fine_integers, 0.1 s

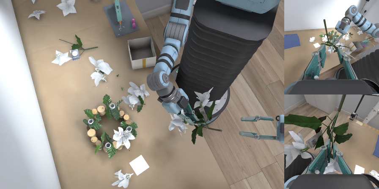R 538 -6 295, 14 70 -70, 98 -18 2, 5. L 534 162 420, 14 -87 -48, -93 -28 24, 36. Camera 869 -62 1230, -35 -16 -92, -39 92 -1
53833,-590,29471,-19325,-16279,-8270,524,53368,16163,41998,18524,-11799,8691,3575

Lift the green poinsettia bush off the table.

53147,929,29648,-18228,-17384,-8678,389,53173,16199,42473,18072,-11943,9055,3576
